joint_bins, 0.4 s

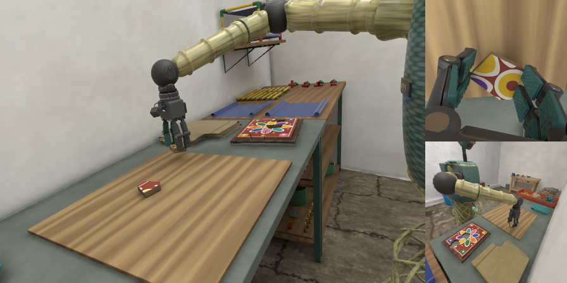R joints 103 36 65 94 100 73 -7, 802 -144 78, 1 0 -100, 88 -47 1, 61. Torso joints 610. Base. Camera 328 579 344, 41 -86 -31, -91 -38 -13

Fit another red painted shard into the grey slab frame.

135 161 125 161 119 133 91 116 127 128 128 128
